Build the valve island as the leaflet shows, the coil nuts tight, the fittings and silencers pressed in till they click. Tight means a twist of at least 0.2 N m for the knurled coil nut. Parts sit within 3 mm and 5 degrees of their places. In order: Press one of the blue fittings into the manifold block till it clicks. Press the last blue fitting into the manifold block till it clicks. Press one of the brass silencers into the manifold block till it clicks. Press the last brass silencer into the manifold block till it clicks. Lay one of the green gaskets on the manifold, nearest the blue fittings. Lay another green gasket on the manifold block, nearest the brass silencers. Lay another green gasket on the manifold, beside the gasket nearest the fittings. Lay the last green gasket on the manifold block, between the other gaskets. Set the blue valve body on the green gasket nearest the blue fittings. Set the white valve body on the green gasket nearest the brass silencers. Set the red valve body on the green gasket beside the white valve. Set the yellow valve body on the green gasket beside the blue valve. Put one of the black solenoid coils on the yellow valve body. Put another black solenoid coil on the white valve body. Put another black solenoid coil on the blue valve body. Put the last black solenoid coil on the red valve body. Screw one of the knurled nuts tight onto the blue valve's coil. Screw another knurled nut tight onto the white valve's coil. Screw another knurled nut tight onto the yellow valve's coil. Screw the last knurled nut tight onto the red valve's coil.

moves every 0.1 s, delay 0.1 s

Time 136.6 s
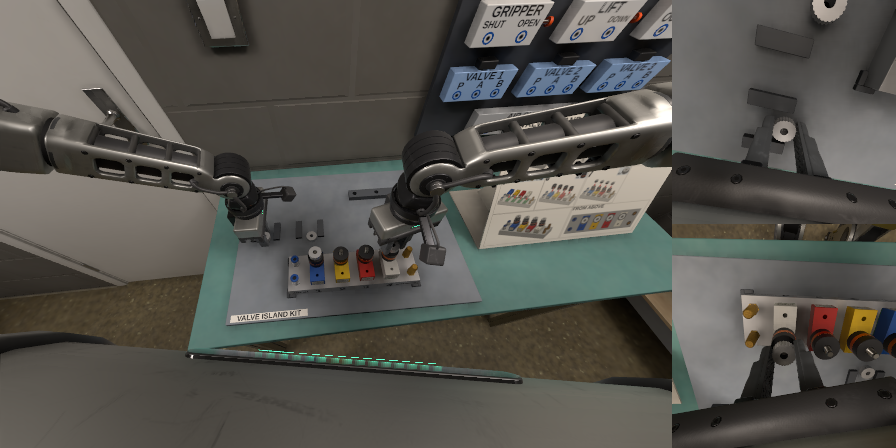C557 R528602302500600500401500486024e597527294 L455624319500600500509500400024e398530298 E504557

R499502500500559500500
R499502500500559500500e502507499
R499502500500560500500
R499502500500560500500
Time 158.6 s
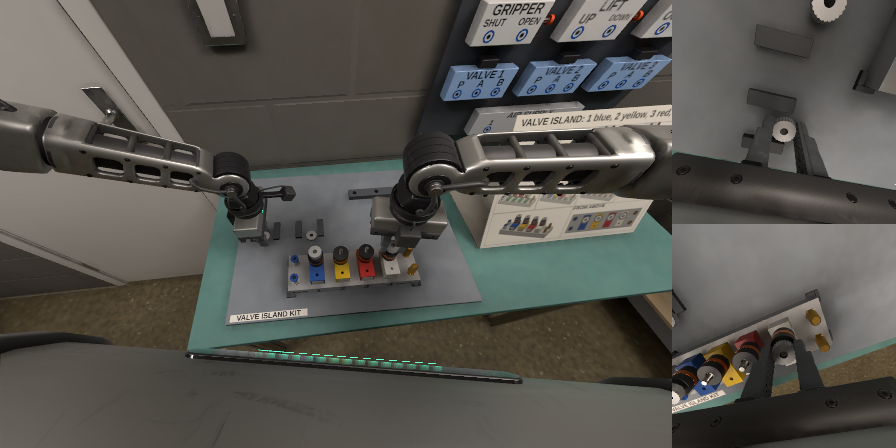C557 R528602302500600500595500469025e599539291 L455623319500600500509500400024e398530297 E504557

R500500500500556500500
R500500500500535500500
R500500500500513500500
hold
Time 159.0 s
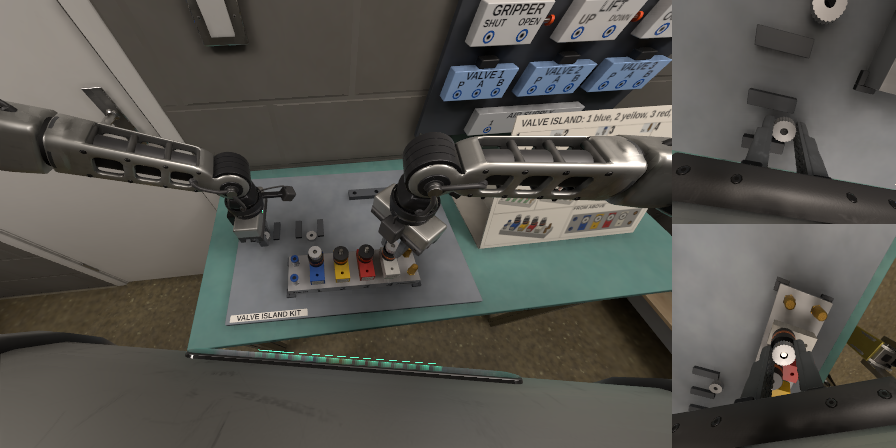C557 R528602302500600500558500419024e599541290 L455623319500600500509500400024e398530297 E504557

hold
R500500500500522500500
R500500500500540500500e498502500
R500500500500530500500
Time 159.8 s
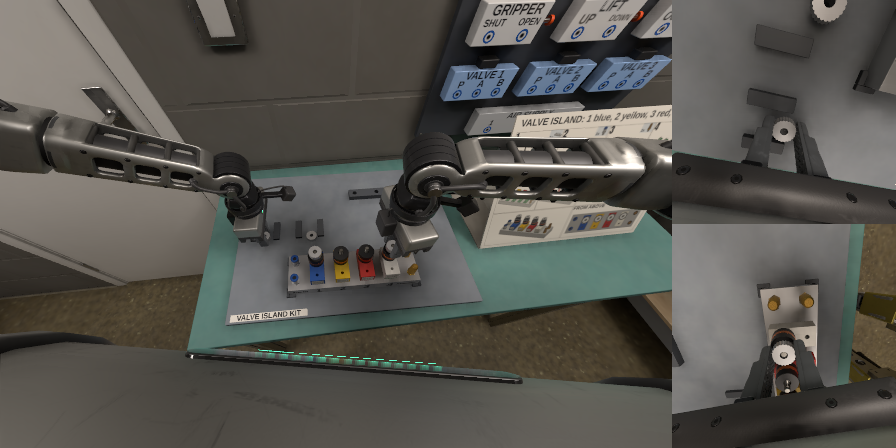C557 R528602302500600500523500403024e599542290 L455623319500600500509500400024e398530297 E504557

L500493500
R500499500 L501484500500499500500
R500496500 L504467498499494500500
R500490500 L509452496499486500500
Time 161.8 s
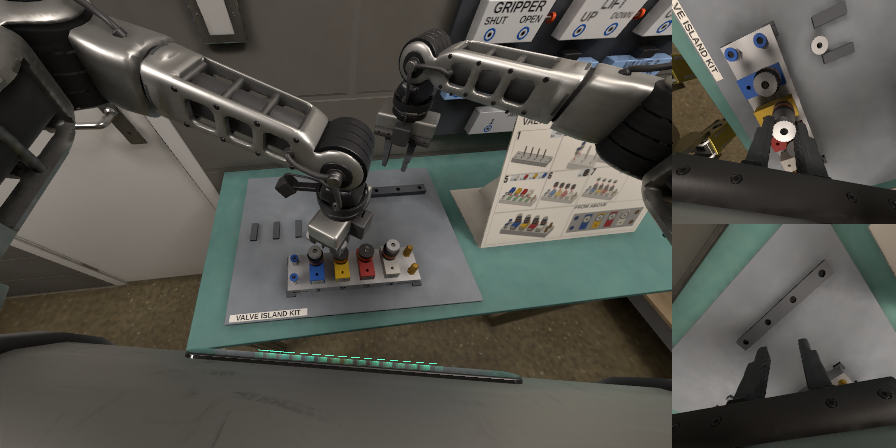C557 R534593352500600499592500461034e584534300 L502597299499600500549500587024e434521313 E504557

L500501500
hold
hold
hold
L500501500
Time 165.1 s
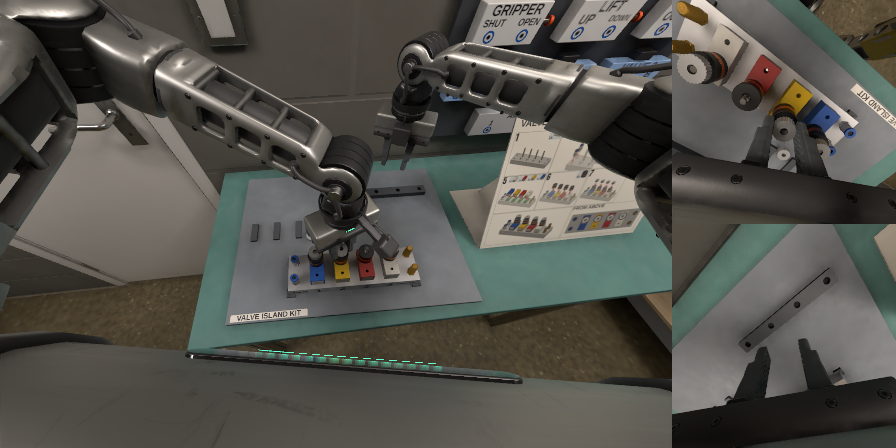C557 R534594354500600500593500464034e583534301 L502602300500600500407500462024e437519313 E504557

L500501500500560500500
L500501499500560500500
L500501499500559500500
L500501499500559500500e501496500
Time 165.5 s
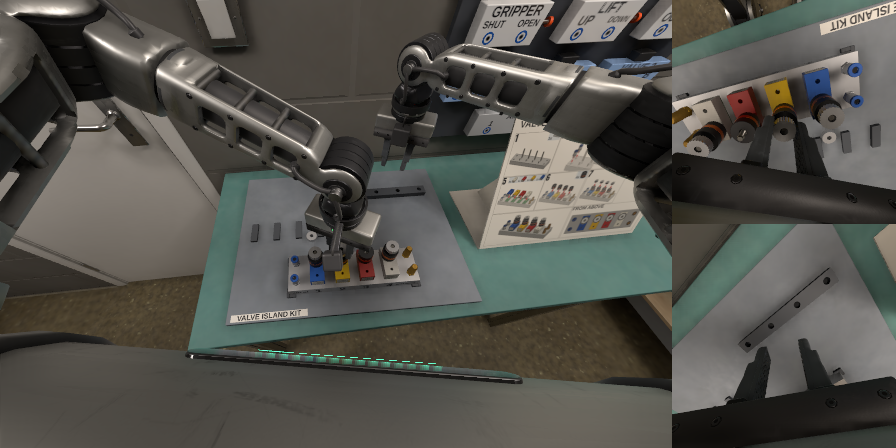C557 R534594354500600500593500464034e583534301 L502602300500600500413500549024e437519313 E504557

L500501500500552500510
L500500500500510500500
L500500500500465500500
L500500500500445500500e499500500
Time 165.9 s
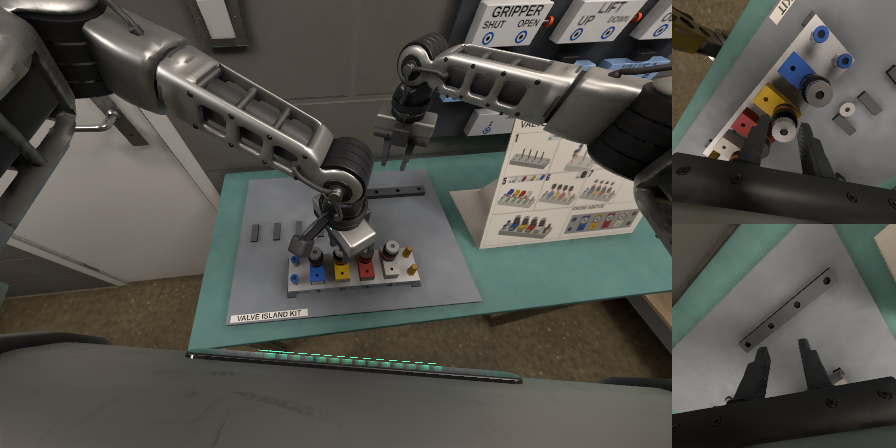C557 R534594354500600500593500464034e583534301 L502602300500600500430500571034e437518313 E504557

L500500500500441500500
L500499500500440500500
L500499500500440500500
L500500499500441500500e500500500
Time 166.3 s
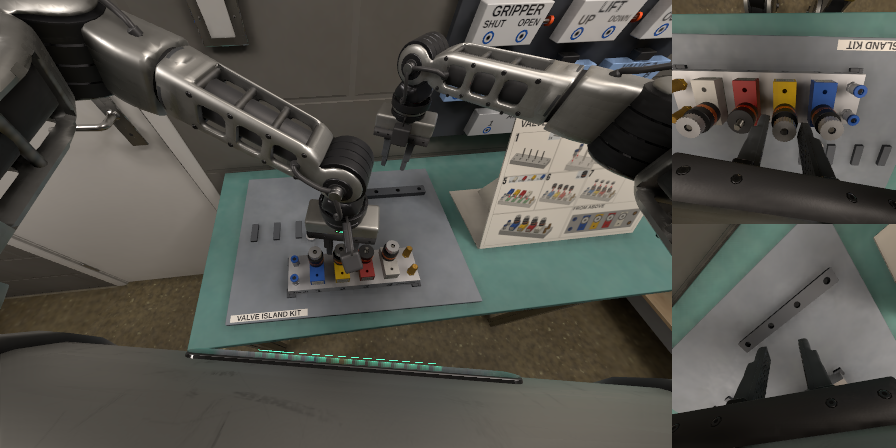C557 R534594354500600500593500464034e583534301 L502602300500600500401500490034e437519313 E504557

L500500499500441500500
L500499500500441500500
L500499500500440500500
L500500500500440500500e500501500
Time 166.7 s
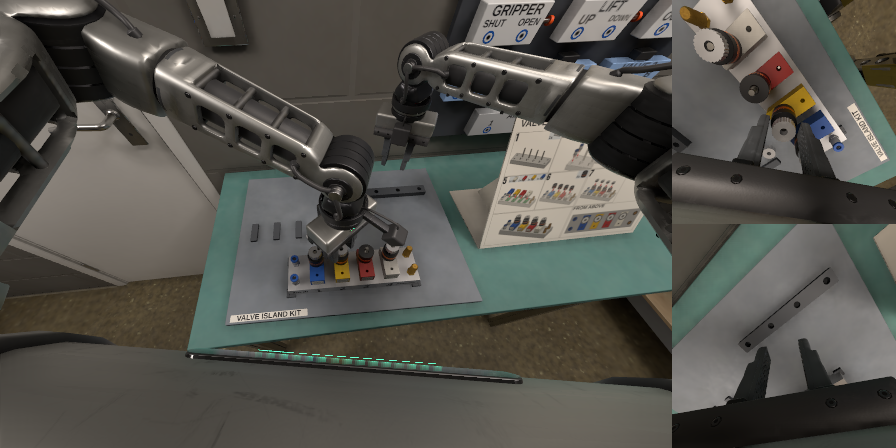C557 R534594354500600500593500464034e583534301 L502602299500600500446500416034e437519313 E504557

L500500500500441500500
L500500500500441500500
L500500500500441500500
L500500500500441500500e500500500
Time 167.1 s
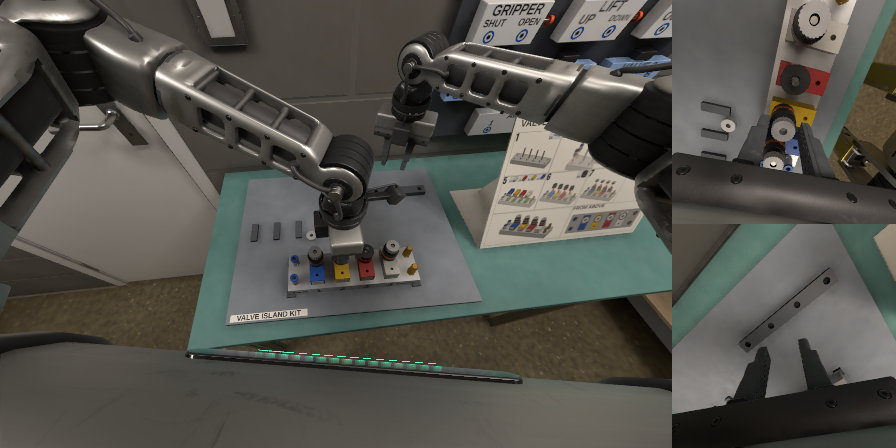C557 R534594354500600500593500464034e583534301 L502602299500600500521500402034e436520313 E504557

L500500500500441500500
L500500500500441500500
L500500500500440500500
L500500500500440500500
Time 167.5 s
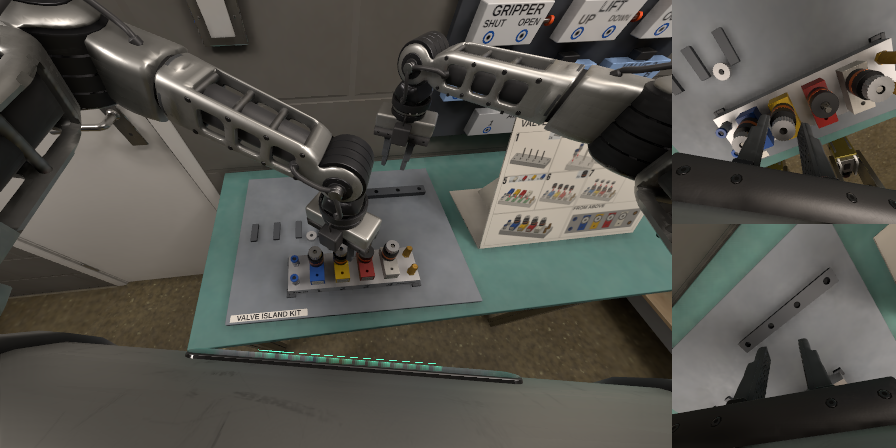C557 R534594354500600500593500464034e583534301 L502602299500600500594500466034e436521313 E504557

L500500500500441500500e499501500
L500500500500441500500
L500500500500441501500
L500500500500441501500
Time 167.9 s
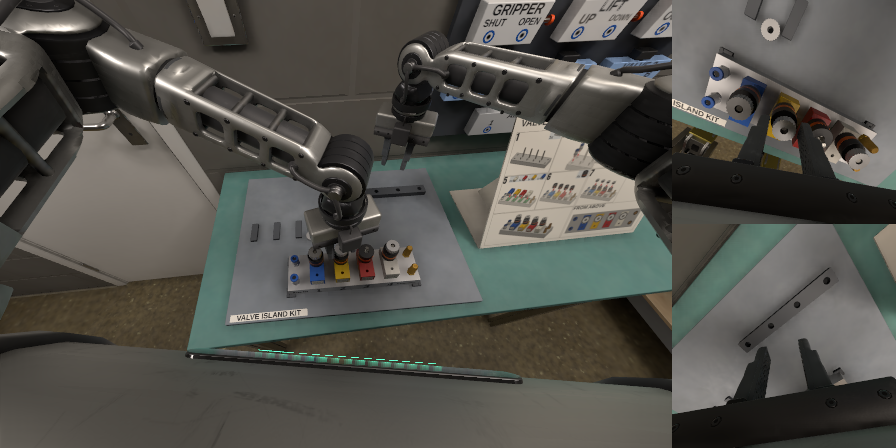C557 R534594354500600500593500464034e583534301 L502601299500600500591500542034e435522313 E504557

L500500500500449500466e499502500
L500500500500490500500
L500500500500535500500
L500500500500555500500
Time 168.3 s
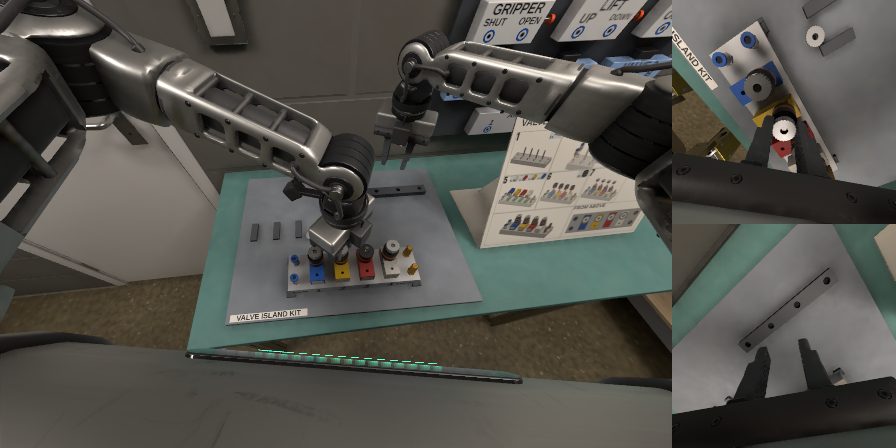C557 R534594354500600500593500464034e583534301 L502601299500600500575500566025e435523313 E504557

L500500500500559500500e502493500
L500500500500560500500
L500500500500560500500
L500500500500559500500
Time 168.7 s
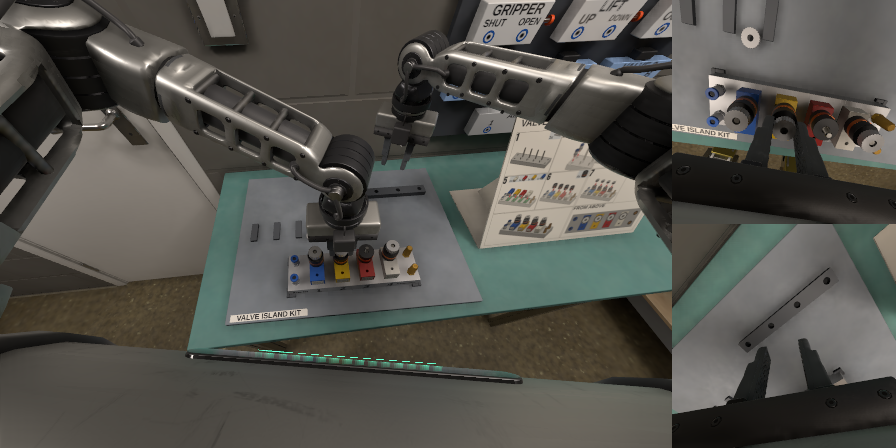C557 R534594354500600500593500464034e583534301 L502601299500600500598500482025e436521313 E504557

L500500500500559500500
L500500500500559500500
L500500500500560500500e501495500
L501500500500560500500
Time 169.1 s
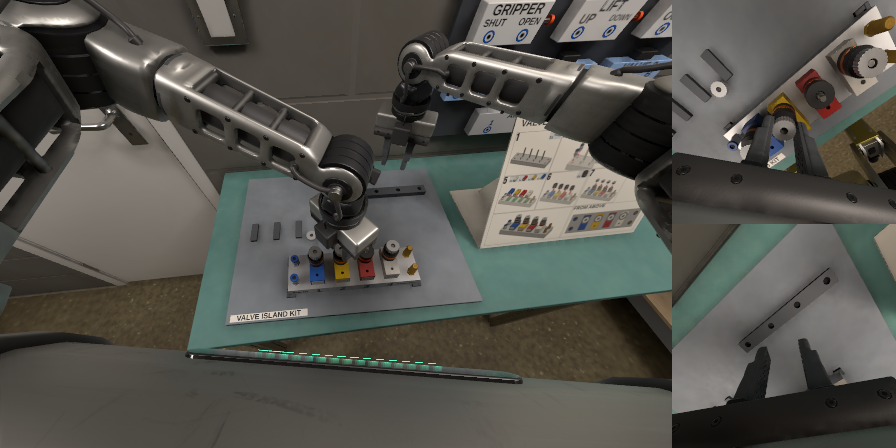C557 R534594354500600500593500464034e583534301 L502601299500600500557500418025e436521313 E504557

L501500500500559500500
L501500500500559500500
L501500500500560500500
L501500500500560500500e501496500
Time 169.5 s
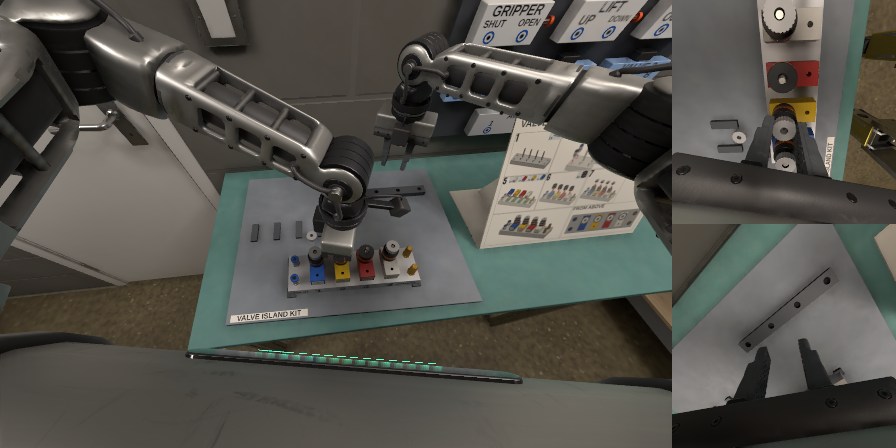C557 R534594354500600500593500464034e583534301 L502602300500600500461500408025e437520313 E504557

L501500499500559500500
L501500499500559500500
L501500499499560500500
L500500499499560500500e503496499
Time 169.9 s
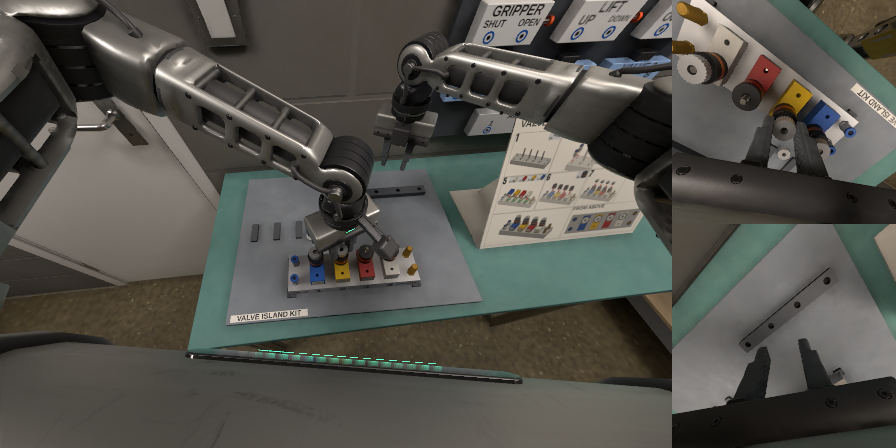C557 R534594354500600500593500464034e583534301 L502602300500600500404500474025e437519313 E504557

L500500499500559500500
L500500499500559500500
L500500499500559500500
L500500499500559500500
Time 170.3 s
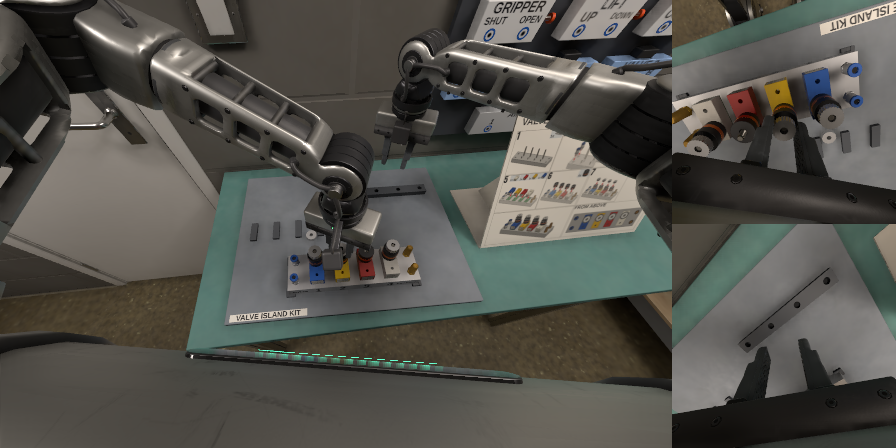C557 R534593353500600500593500464034e583534301 L502601300500600500419500558024e437517313 E504557

L500500499500560500500e502497500
L500500499500560500500
L500500499500555500500
L500500500500534500500
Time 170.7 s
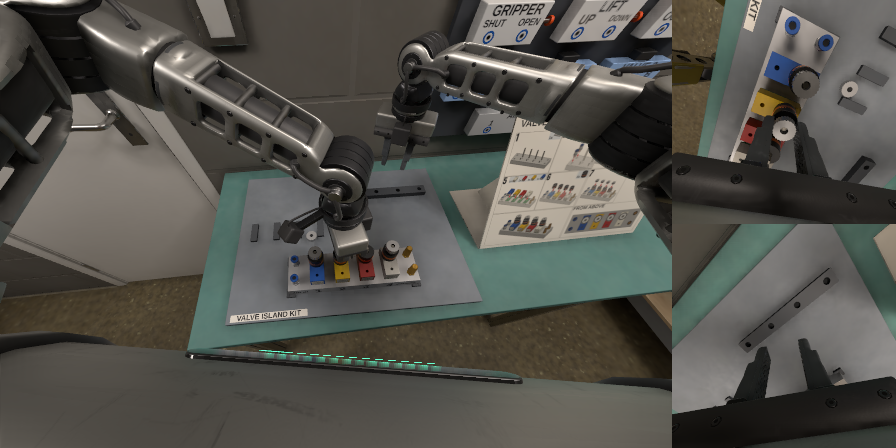C557 R534594354500600500593500464034e583534301 L502602300500600500493500600024e438517313 E504557

L500500500500512500500
L500500500500502500500
hold
L500500500500496500510
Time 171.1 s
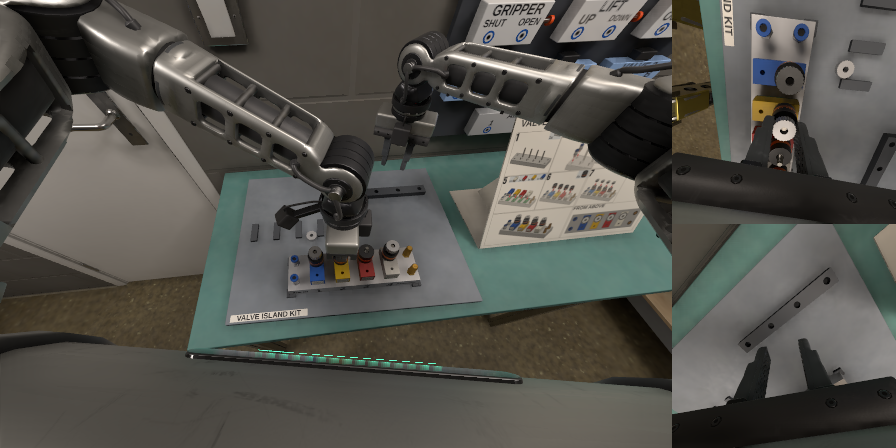C557 R534594354500600500593500464034e583534301 L502602300500600500504500600025e438517313 E504557

L500500500500475500500
L500500500500453500500
L500500500500443500500e500499500
L500500500500441500500
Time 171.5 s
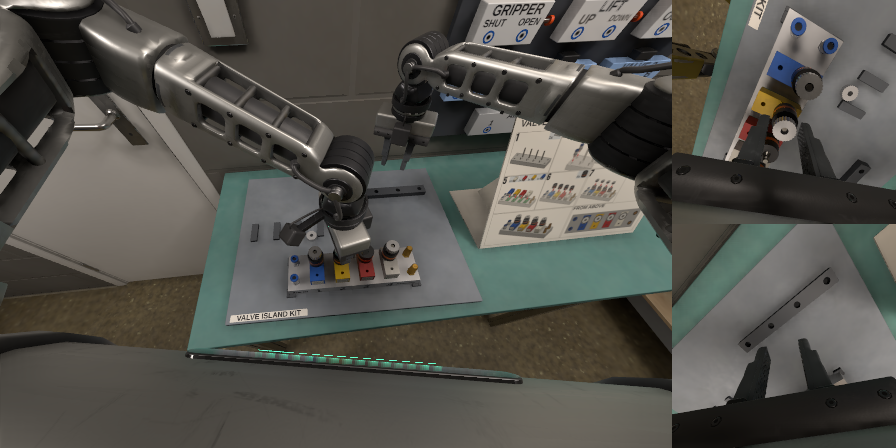C557 R534594354500600500593500464034e583534301 L502602299500600500448500585035e438517313 E504557

L500500500500440500500
L500500500500440500500
L500500500500441500500e500500500
L500500500500441500500
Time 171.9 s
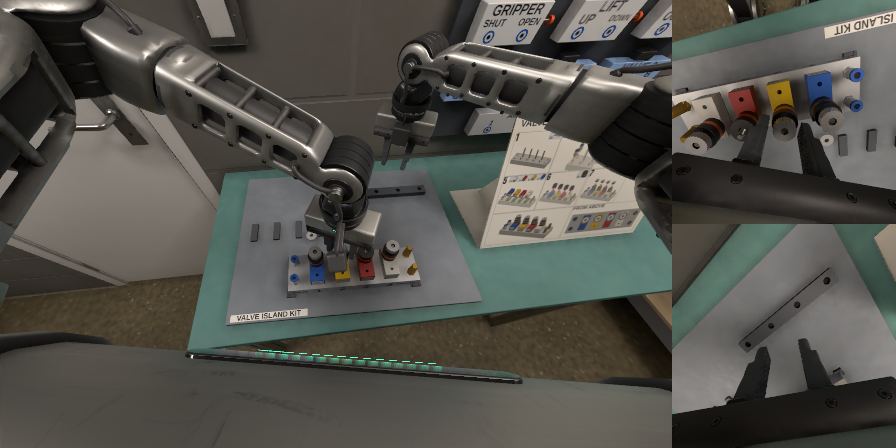C557 R534594354500600500593500464034e583534301 L502602299500600500401500512035e437518313 E504557

L500500500500441500500
L499500500500441500500
L499500500500441500500e499501500
L500500500500440500500
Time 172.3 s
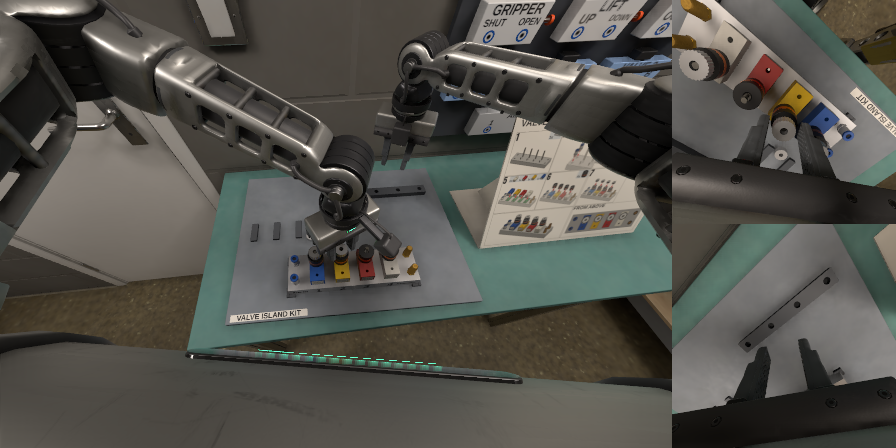C557 R534594354500600500593500464034e583534301 L502602299500600500428500430035e437519313 E504557

L501500500500440500500
L500500500500441500500
L500500500500441500500e499500500
L500500500500441500500
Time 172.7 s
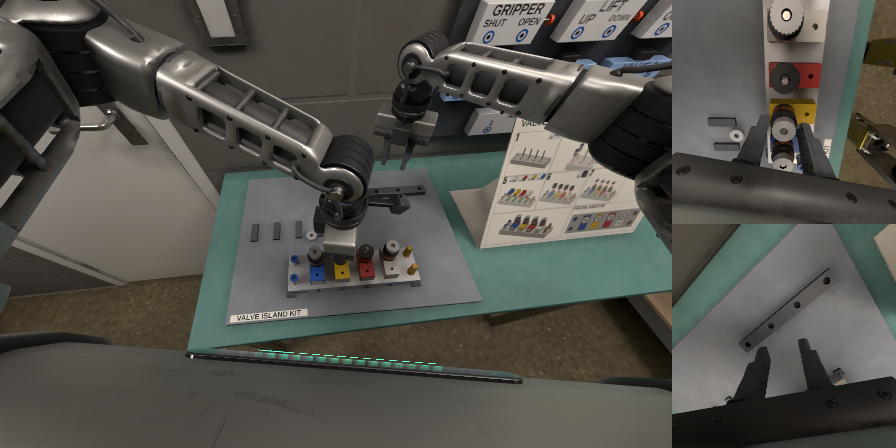C557 R534594354500600500593500464034e583534301 L502602300500600500499500400035e437520313 E504557

L500500500500441500500
L500500500500441500500
L500500500500440500500
L500500500500440500500e499502500
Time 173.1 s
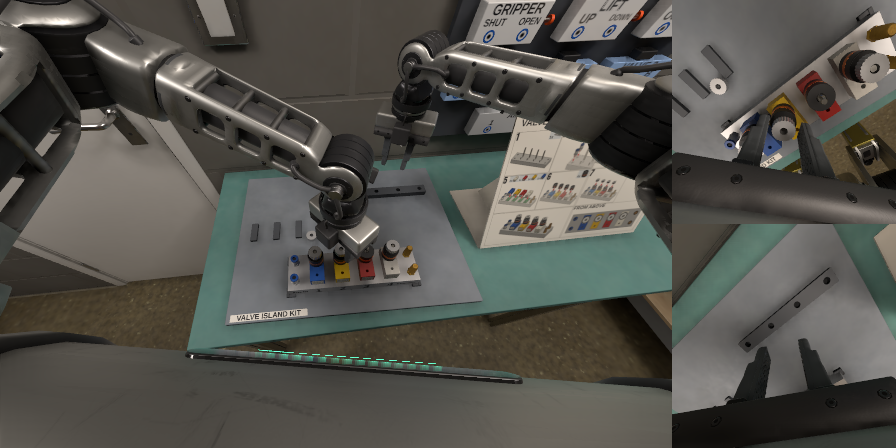C557 R534594354500600500593500464034e583534301 L502602299500600499577500437035e436521313 E504557

L500500500500441500500
L500500500500441501500
L500500500500441501500e501502500
L500500500500441500500
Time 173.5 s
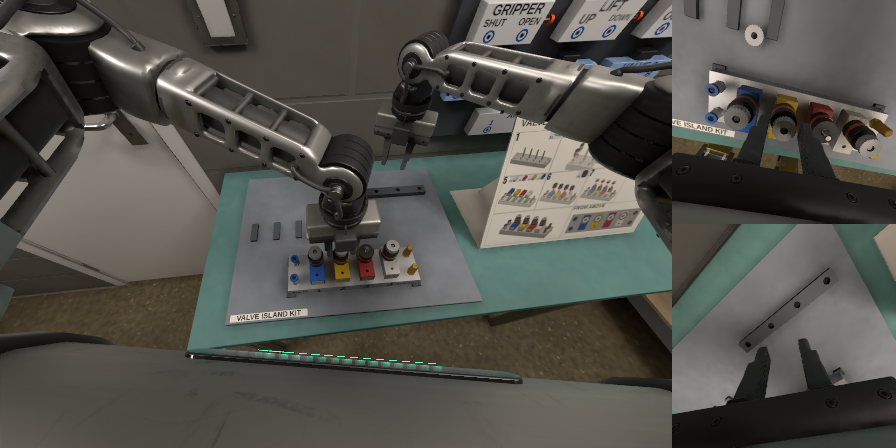C557 R534594354500600500593500464034e583534301 L502601300500600500595501532035e436522313 E504557

L500500500500441500500
L500500500500449500465
L500501500500490500500
L500500500500535500500e503495500
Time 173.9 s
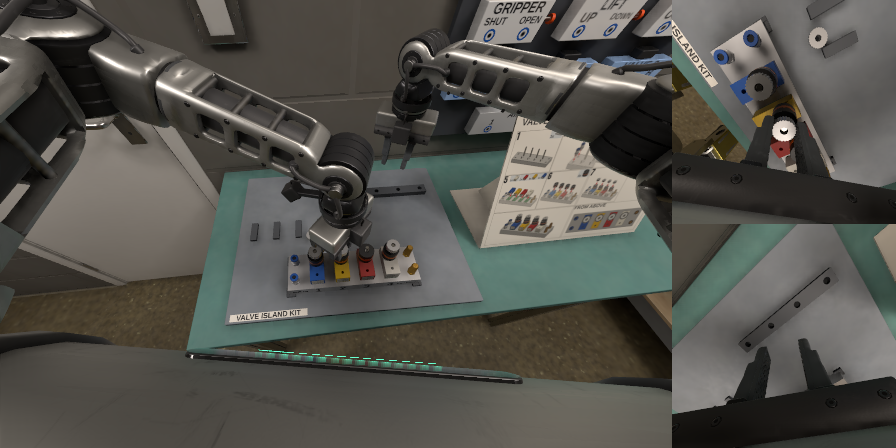C557 R534593354500600500593500464034e583534301 L502601300500600500561500579025e435523313 E504557

L500500500500555500500
L500500500500559500500
L500500500500560500500
L500500500500560500500
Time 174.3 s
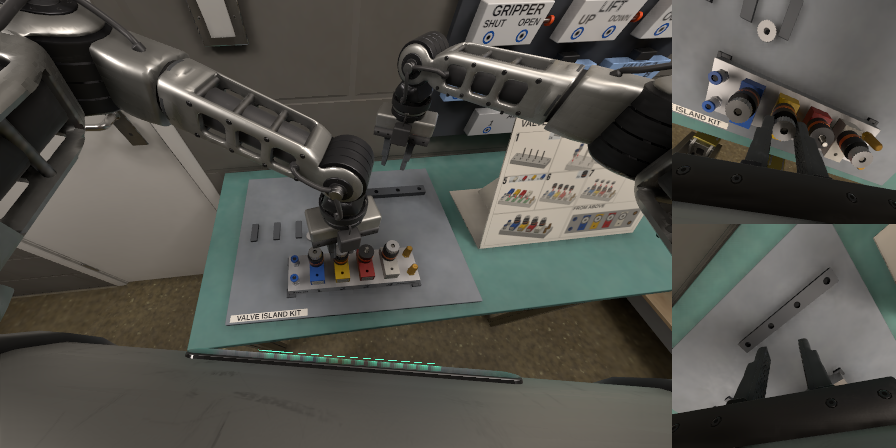C557 R534594354500600500593500464034e583534301 L502602300500600499599500516025e435522313 E504557

L500500500500559500500e502494500
L500500500500559500500
L500500500500560500500
L500500500500560499500
